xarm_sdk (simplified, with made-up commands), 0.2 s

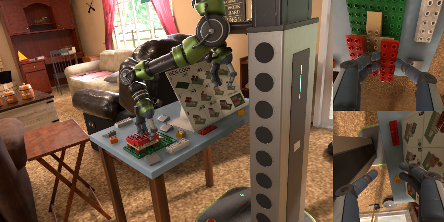R 121 18 202, 0 0 -100, 100 -8 0, 43, tips 0 -31 145, 12 29 147, -12 29 147. L 232 363 67, 6 1 -100, -100 7 -6, 25, tips 0 20 144, 12 -22 146, -12 -22 146. Base. Camera -511 834 462, 74 -58 -33, -65 -75 -13
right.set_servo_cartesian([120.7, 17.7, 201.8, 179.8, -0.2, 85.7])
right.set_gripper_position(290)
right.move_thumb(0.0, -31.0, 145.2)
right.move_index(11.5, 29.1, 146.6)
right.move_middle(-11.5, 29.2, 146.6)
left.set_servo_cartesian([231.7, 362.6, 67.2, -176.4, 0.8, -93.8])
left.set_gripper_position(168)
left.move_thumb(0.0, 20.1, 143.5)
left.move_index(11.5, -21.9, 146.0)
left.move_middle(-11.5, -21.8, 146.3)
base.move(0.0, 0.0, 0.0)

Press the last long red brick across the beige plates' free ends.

right.set_servo_cartesian([120.7, 17.6, 201.7, 179.8, -0.1, 85.7])
right.move_index(11.5, 29.2, 146.5)
right.move_middle(-11.5, 29.3, 146.5)
left.set_servo_cartesian([233.3, 362.2, 66.6, -176.6, 0.5, -93.5])
left.set_gripper_position(68)
left.move_thumb(0.0, -8.7, 129.6)
left.move_index(11.5, 5.0, 135.0)
left.move_middle(-11.5, 5.0, 135.3)
